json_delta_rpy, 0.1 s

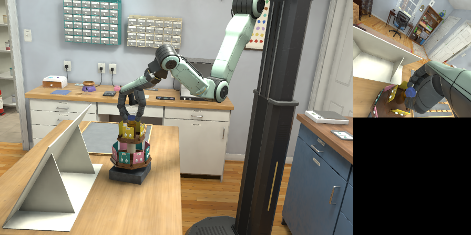R 590 254 247, 1 0 -100, 83 -56 1, 26, tips 18 32 149, 31 77 150, 8 77 150, -13 49 70. Base. Camera 639 1330 601, -19 -93 -31, -98 18 6

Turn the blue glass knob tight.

{"arm": {"grip": 0.24, "thumb": {"thumb_x": 0.2, "thumb_y": -1.8, "thumb_z": 0.2}, "middle": {"middle_x": 0.0, "middle_y": 1.1, "middle_z": 0.2}}}
